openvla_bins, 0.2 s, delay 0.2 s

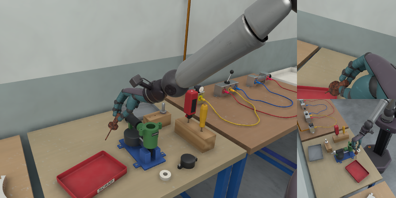R -97 54 743, -51 80 33, -48 -58 66, 7, tips 15 35 124, 24 57 125, 6 58 126, -10 43 56, -22 42 51. Camera 1455, 2 -91 -42

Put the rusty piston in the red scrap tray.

114 157 132 122 115 153 0 128 128 128 128 128 128 128 128 128 128 128 128 128 128 128
